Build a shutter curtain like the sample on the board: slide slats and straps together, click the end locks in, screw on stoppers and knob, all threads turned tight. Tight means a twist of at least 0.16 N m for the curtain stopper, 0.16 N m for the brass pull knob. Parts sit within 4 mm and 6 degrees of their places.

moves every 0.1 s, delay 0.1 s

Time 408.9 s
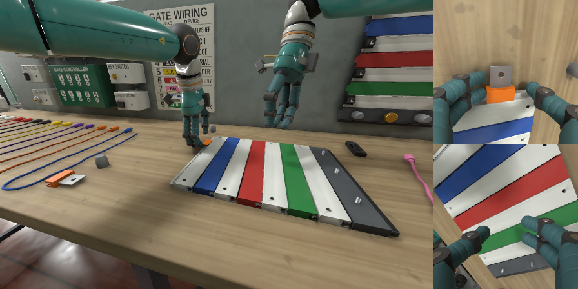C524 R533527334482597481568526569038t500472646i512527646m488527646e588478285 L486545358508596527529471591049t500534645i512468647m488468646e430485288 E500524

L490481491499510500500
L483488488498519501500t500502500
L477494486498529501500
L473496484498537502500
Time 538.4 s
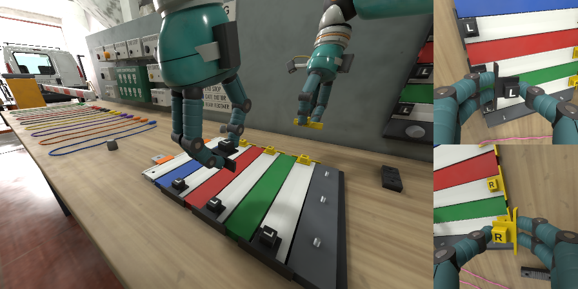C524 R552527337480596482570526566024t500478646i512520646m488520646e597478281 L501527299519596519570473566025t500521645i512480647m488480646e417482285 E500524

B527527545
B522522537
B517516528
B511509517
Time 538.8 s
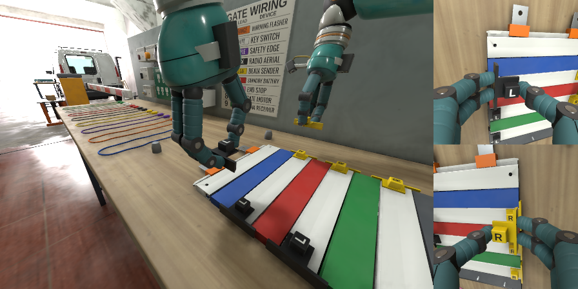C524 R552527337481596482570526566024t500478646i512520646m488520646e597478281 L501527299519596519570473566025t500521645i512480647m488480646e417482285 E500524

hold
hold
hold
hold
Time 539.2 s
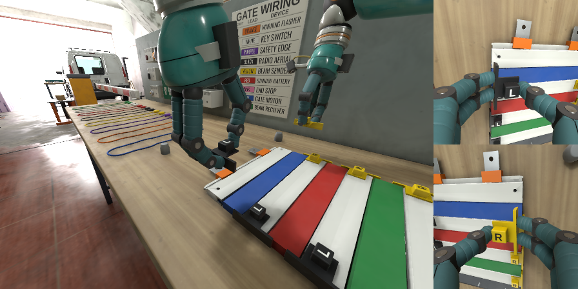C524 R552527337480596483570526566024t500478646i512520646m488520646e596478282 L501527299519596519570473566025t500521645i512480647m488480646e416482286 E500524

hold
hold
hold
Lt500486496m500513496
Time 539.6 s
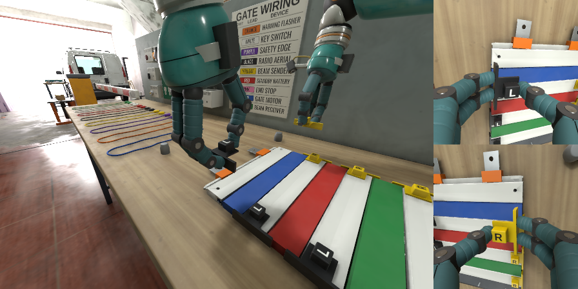C524 R552527337480596483570526566024t500478646i512520646m488520646e597478282 L501527299519596519570473566025t500521645i512480647m488480646e417482286 E500524

hold
hold
L499508500
L499517499
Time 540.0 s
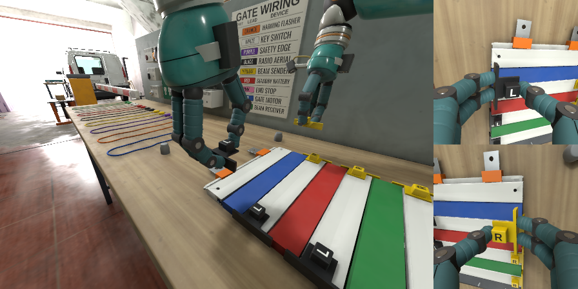C524 R552527337480596483570526566024t500478646i512520646m488520646e597478282 L501528299519596519570473566025t500522646i512480647m488480646e416483285 E500524

L498525498
L497527498
L498523499
L499516499
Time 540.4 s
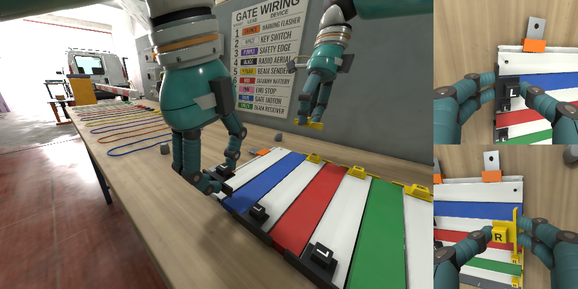C524 R552527337480596483570526566024t500478646i512520646m488520646e597478282 L500539298519596519570473566025t500522646i512480647m488480646e415489284 E500524

L499508500
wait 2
L500500500
L499500501
L496503507500500498500
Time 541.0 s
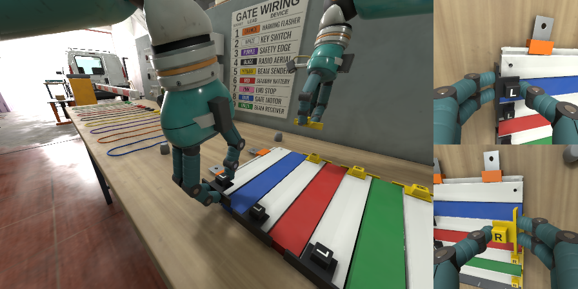C524 R552527337480596483570526566024t500478646i512520646m488520646e597478282 L499541298518596519570473566025t500522646i512480647m488480646e415490283 E500524

L494506513499500497500
L494509511498500498500
L497510507
L500507505500500499500
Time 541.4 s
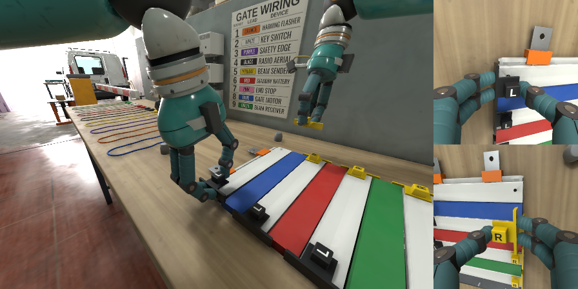C524 R552527337480596483570526566024t500478646i512520646m488520646e597478282 L497544302521596517569473567025t500522646i512480647m488480646e412492282 E500524

L502504503
L501505502500500500500
L501506500
hold
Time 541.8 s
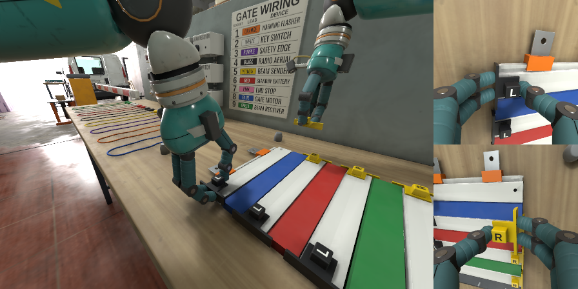C524 R552527337480596483570526566024t500478646i512520646m488520646e597478282 L498547304522596517569472567025t500522646i512480647m488480646e412494281 E500524

L500501500
L500500500
hold
Lt500489496i500509497m500509497
Lt500496499i500503499m500503499
Lt500501500i500499500m500499500
Lt500502500i500498500m500498500
Lt500503500i500497500m500497500
Lt500504500i500496500m500496500
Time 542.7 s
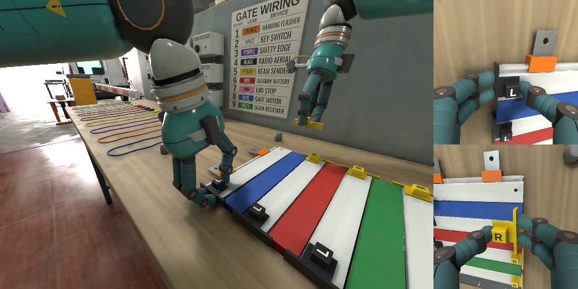C524 R552527337480596483570526566024t500478646i512520646m488520646e597478282 L498547304522596517569472567029t500524646i512478647m488478647e412494281 E500524

Li500496500
hold
hold
Lm500499500
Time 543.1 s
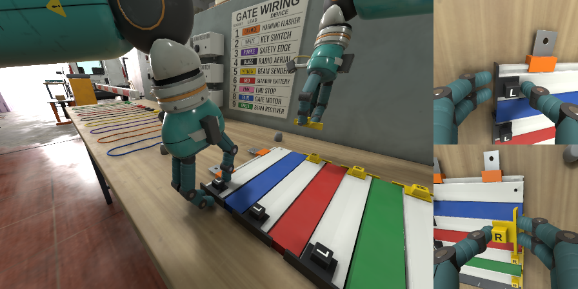C524 R552527337480596483570526566024t500478646i512520646m488520646e597478282 L498547304522596517569472567036t500528646i512474647m488475647e412494281 E500524

L500499500499500501500
L500495500496500505500
L501491501494501509500
L501489500493501511500
L499489498493500511500
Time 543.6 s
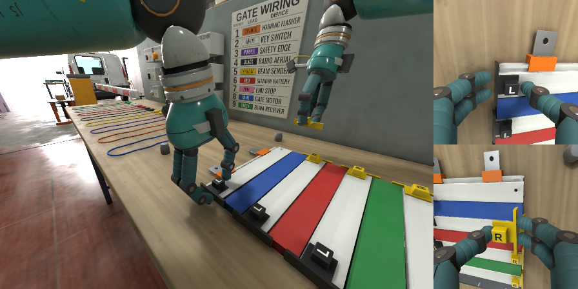C524 R552527337480596483570526566024t500478646i512520646m488520646e597478282 L498544304511599510572485568036t500528646i512474647m488474647e418489285 E500524

L494491493495500507500
L489495489
L490500491
L495504495
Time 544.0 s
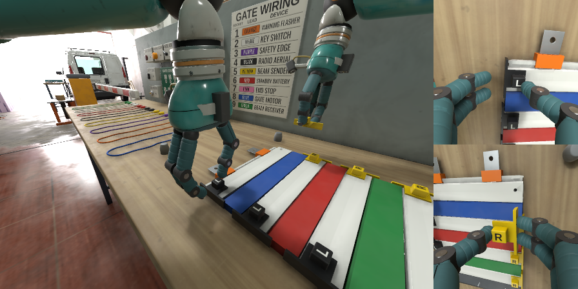C524 R552527337480596483570526566024t500478646i512520646m488520646e597478282 L494542300505600505573493568036t500528646i512474647m488474647e418487285 E500524

L498507498
L500509499
L500512499
L499515499
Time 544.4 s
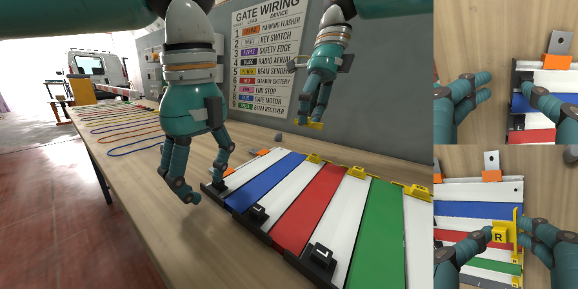C524 R552527337480596483570526566024t500478646i512520646m488520646e597478282 L494543300506600506572491568036t500527645i512474647m488474647e417488285 E500524

hold
hold
hold
hold
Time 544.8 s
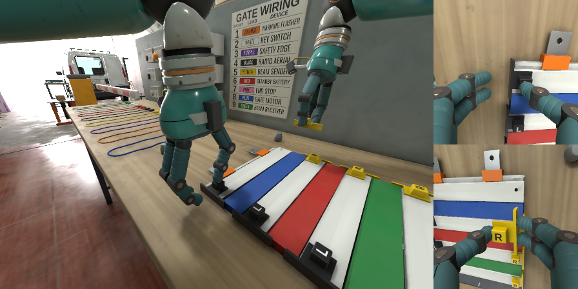C524 R552527337480596482570526566024t500478646i512520646m488520646e597478282 L494543300507599508572489568034t500526644i512474647m488474647e417489285 E500524

R496506506 L498504498t500503502
R492514510 L498494498
R488522514 L498486500498499502500t500502502
R487524516500500500500 L495479504499495501500t500500501
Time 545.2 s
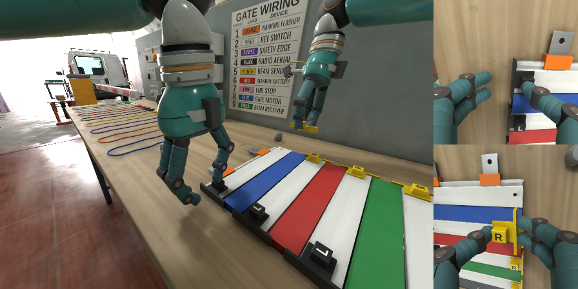C524 R550532340480596482570527566024t500478646i512520646m488520646e592480284 L494541299506600506572492569037t500529646i512474647m488474647e417487285 E500524

R490522511 L484485509499485501500t500499500
R494517506 L474492516499474501500t500498499
R498510502500500499500i500488496 L466495521498466500500
L460495525498460500500
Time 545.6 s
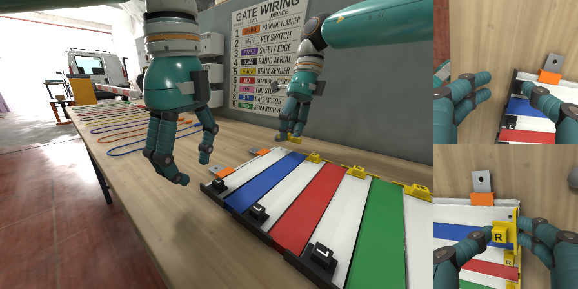C524 R546540344480596482570527566024t500478646i512520646m488520646e585483286 L485535304503600506550493587036t500527646i512474647m488474647e410484283 E500524

L457495526498458500500
L458496526499459500500
L458495526499458501500
L458495526498458501500
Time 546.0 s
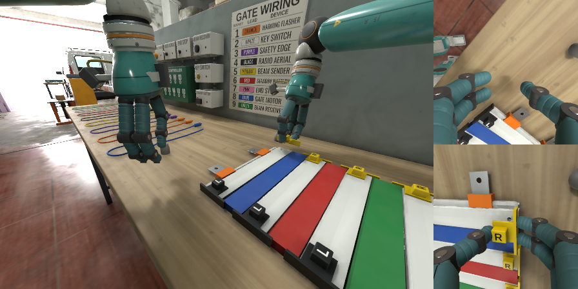C524 R546540344481596482570526566024t500478646i512520646m488520646e585483286 L466533316500600505488495599036t500527646i512474647m488474647e400482278 E500524

L458495526498459500500
L458496526499459499500
L457495526499458499500
L457495527499457499500
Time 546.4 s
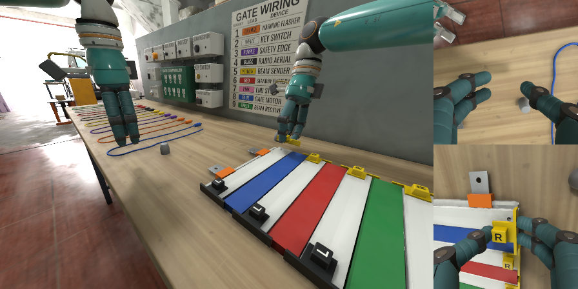C524 R546540344481596482570526566024t500478646i512520646m488520646e585483286 L447531327499600502431498573036t500527646i512474647m488474647e394480274 E500524

L456495527499457500500
L456495527499457500500
L459495526500459499500
L463496523500463499500
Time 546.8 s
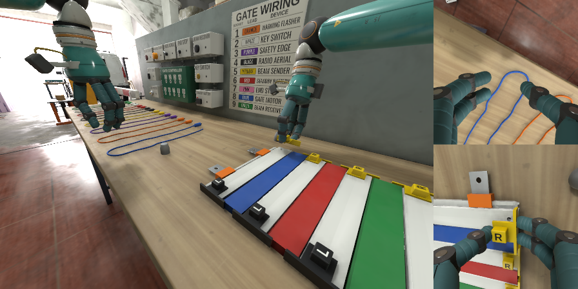C524 R546540344481596482570526566024t500478646i512520646m488520646e585483286 L425528340500600500400500508036t500527646i512474647m488474647e393478274 E500524

L472497517500472500500
L482498511500482500500
L491499506501491500500
hold
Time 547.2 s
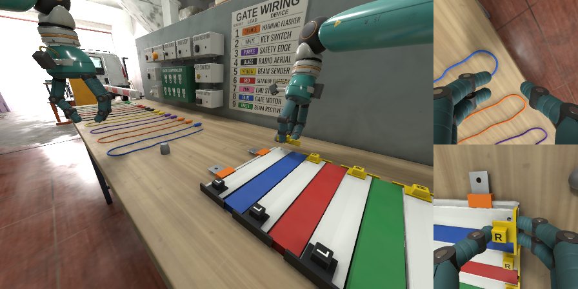C524 R546540344481596482570526566024t500478646i512520646m488520646e585483286 L417527345501600500403501478036t500527646i512474647m488474647e394477274 E500524

hold
hold
R500506504499501501500
R500511507498502501500
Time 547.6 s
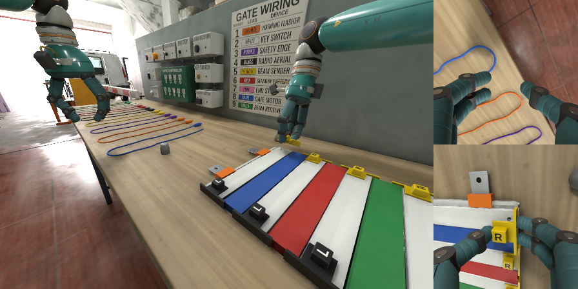C524 R546541345480596481570527566024t500478646i512520646m488520646e584484286 L416527345500600501403500477036t500527646i512474647m488474647e394477274 E500524

R499511504498501500500
R499508501
R499505499
R499504499
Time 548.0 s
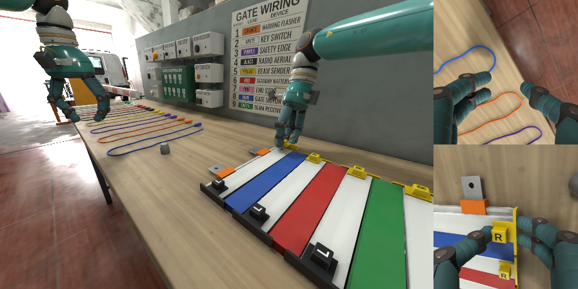C524 R546545346480596480571528565024t500478646i512520646m488520646e581485287 L416527345500600501403500477036t500527646i512474647m488474647e394477274 E500524

R499505499
R499506500
R500503500
hold
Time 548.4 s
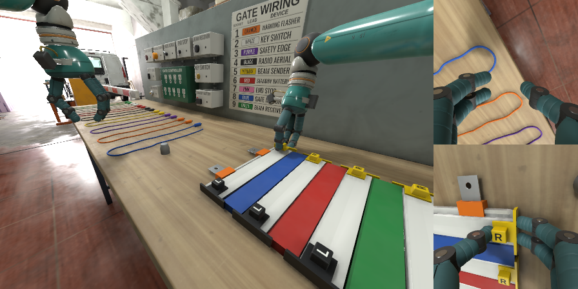C524 R545547345480596480571528565024t500478646i512520646m488520646e581486287 L416527345500600501403500477036t500527646i512474647m488474647e394477274 E500524

hold
hold
Rt500510497i500491497m500491497
Rt500503499i500497499m500497499
Rt500499500i500501500m500501500
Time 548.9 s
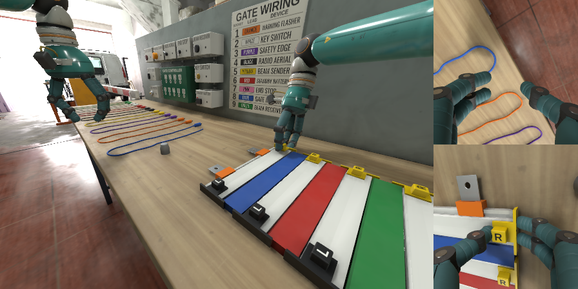C524 R545547345480596480571528565027t500477646i512521646m488521647e581486287 L416527345500600501403500477036t500527646i512474647m488474647e394477274 E500524

Rt500498500i500502500m500502500
Rt500497500i500503500m500503500
Rt500496500i500504500m500504500
hold
hold
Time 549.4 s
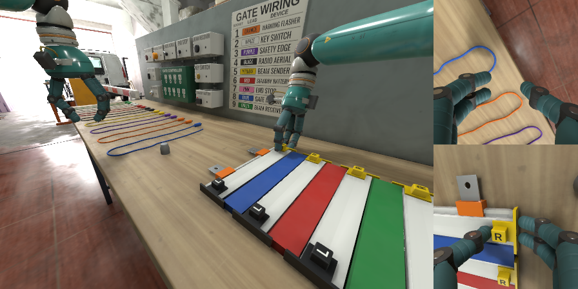C524 R545547345480596480571528565035t500473646i512525647m488525647e581486287 L416527345500600501403500477036t500527646i512474647m488474647e394477274 E500524

R500499500501500499500
R500495500505500495500i500501500m500501500
R500490500509500491500
R501488500510500490500
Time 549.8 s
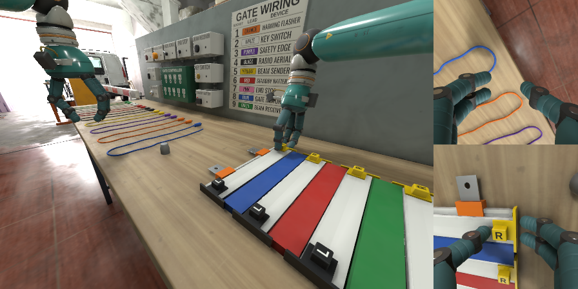C524 R546544345489599489573516567036t500472646i512526647m488526647e585484286 L416527345500600501403500477036t500527646i512474647m488474647e394477274 E500524

R503489502509500492500
R508493507505500495500
R513496511
R509501508
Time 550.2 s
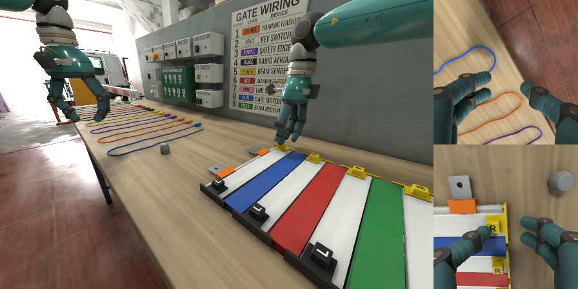C524 R550541349495600495574507567036t500472646i512526647m488526647e587481286 L416527345500600501403500477036t500527646i512474647m488474647e394477274 E500524

R504506503
R501510501
R500512500t500501500
R500515500t500501500
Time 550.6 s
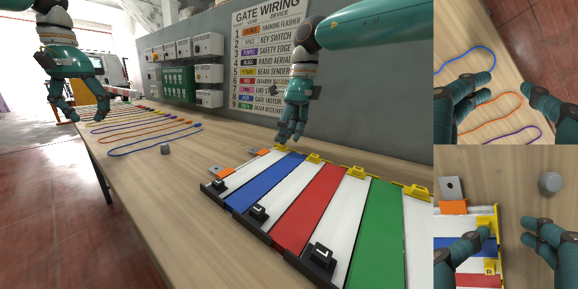C524 R550543350494600495573508568036t500473645i512526647m488526647e586482286 L416527345500600501403501477036t500527646i512474647m488474647e394477275 E500524

R501518500
R501519500
hold
hold
